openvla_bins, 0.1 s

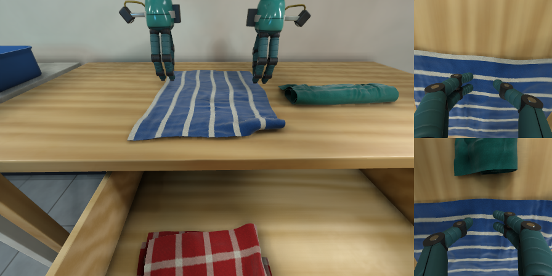R 132 -166 430, 0 79 61, -2 61 -79, 35, tips 0 -26 145, 12 25 147, -12 26 146. L -98 -172 427, 1 79 62, 1 -62 79, 34, tips 0 26 145, 12 -25 146, -12 -25 147. Base. Head 0 38. Camera 972, 0 -79 -61

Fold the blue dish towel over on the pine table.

128 134 134 128 128 128 71 128 128 128 128 128 128 128 128 128 127 134 135 128 128 128 70 128 128 128 128 128 128 128 128 128 128 128 128 128 128
